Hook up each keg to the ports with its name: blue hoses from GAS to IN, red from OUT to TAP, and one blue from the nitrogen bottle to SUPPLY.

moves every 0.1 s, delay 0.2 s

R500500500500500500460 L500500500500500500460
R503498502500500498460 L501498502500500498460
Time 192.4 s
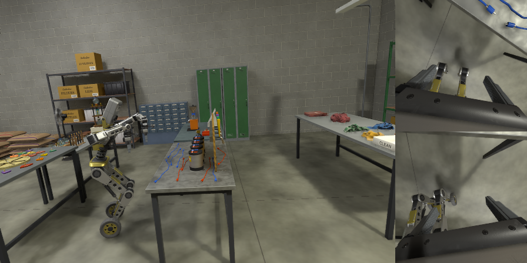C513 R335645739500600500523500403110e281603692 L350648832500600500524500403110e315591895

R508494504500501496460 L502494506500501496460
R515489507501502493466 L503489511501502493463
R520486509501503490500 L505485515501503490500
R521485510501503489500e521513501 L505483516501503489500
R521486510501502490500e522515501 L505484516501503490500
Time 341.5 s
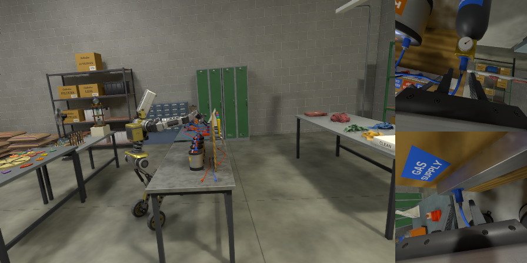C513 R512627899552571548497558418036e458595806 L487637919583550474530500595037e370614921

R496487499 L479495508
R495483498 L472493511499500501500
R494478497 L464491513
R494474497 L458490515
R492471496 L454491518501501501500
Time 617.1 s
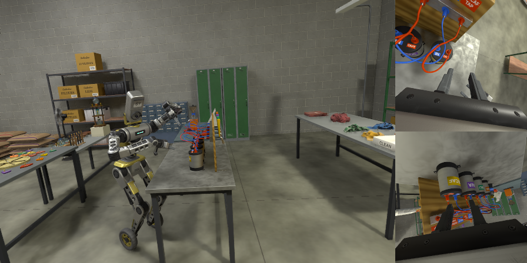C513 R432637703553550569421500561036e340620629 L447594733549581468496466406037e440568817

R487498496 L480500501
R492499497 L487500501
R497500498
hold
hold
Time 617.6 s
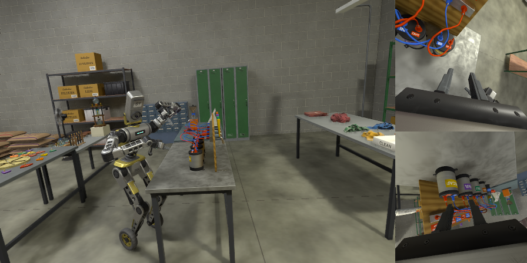C513 R425635700553550569421500561036e334619628 L436594733549581468496466406037e438565815

hold
hold
hold
hold
hold
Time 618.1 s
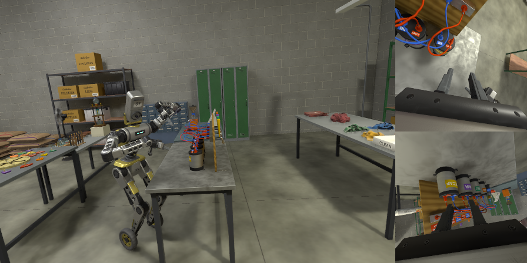C513 R425636700552550569420500561036e334619628 L436594733549581468496466406037e438565815

hold
hold
hold
hold
hold
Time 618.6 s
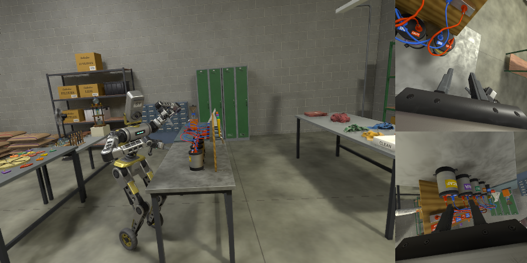C513 R425636700552550569420500561036e334619628 L436594733549581468496466406037e438565815

done
